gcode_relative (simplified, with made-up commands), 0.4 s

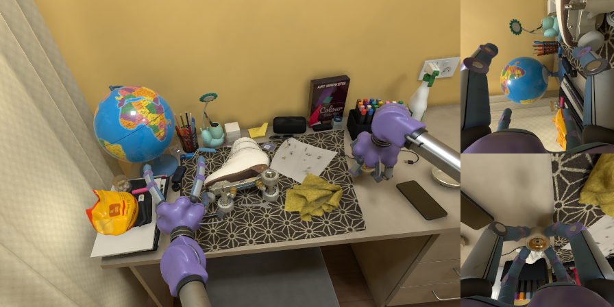R 621 -608 58, 21 -28 -94, 96 -12 25, 49, tips 0 -33 178, 34 0 178, 0 36 178, -35 0 178. L 900 -34 156, 90 -43 -6, -32 -57 -75, 193, tips 0 102 181, 110 0 179, 0 -110 179, -110 0 179. Camera 318 123 759, 64 -39 -66, -59 -80 -10

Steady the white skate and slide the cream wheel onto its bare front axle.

T1 G91 G1 X0.8 Y0.6 Z0.0 A0.0 B0.0 C0.0 S34.0
T2 G91 G1 X-12.2 Y-3.7 Z-0.7 A-1.3 B-1.9 C-2.1 S195.4
T2 M100 (thumb) 0.0 5.5 -2.5
